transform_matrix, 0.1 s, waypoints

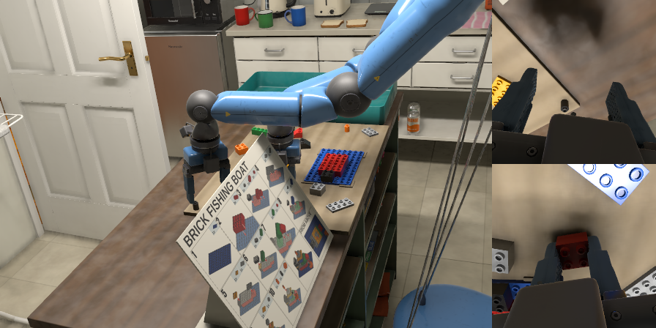R 524 118 895, 0 0 -100, 100 9 0, 31. L 675 297 972, 10 2 -100, 79 61 9, 78. Base. Camera 228 1400 1657, 26 -85 -46, -96 -24 -11
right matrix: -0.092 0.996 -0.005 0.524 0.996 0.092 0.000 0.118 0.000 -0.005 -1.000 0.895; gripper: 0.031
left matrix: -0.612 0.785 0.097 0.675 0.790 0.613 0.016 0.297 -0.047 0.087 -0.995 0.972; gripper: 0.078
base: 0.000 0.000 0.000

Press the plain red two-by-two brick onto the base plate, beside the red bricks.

right matrix: 0.026 1.000 0.000 0.461 1.000 -0.026 0.002 0.023 0.002 0.000 -1.000 0.936; gripper: 0.000
